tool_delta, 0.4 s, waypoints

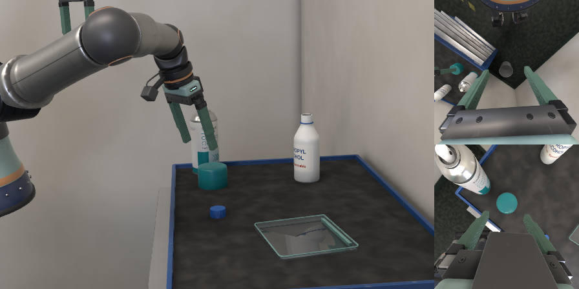R -52 319 1290, 23 95 21, 64 1 -77, 80. L -326 121 1468, 0 100 0, -75 0 67, 80. Camera 429, -1 25 97, 100 4 0

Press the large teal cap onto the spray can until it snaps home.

R504501536500503501500 L500500500
